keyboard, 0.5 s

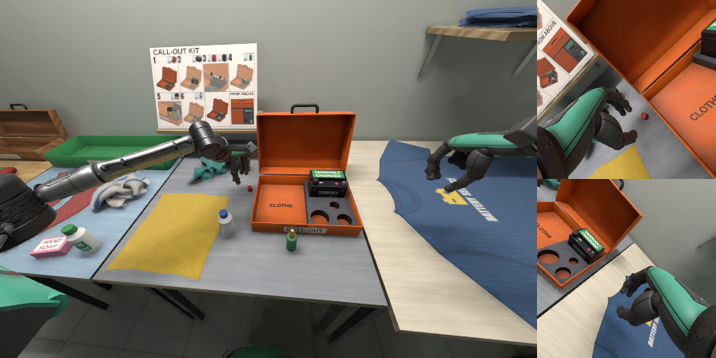R 370 277 291, 0 100 0, -15 0 99, 24, tips 15 28 124, 23 66 125, 7 67 125, -10 40 66, -21 39 60. L -109 387 457, 1 100 0, -25 0 -97, 36, tips 15 -21 124, 24 -72 126, 6 -72 126, -10 -40 66, -21 -39 60. Base. Head 16 33. Camera 1278, -3 66 75, 100 4 0

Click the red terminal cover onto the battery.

L> d10 f33 w19 q7
